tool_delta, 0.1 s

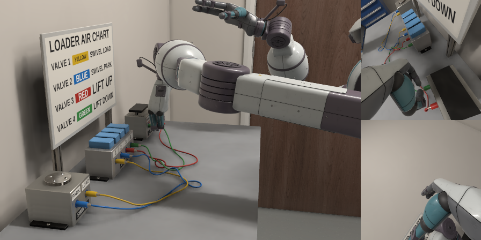R 100 39 1356, -83 -13 -55, -51 -23 83, 119, tips 21 -14 152, 30 130 154, 6 130 155. L -79 437 1354, 0 91 42, 11 -42 90, 2, tips 24 -42 133, 27 -75 135, 8 -54 92. Camera 488, 0 30 96, 100 0 0

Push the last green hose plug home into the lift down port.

R501499500 L482504467500500500507t500505500i499497500m500500501
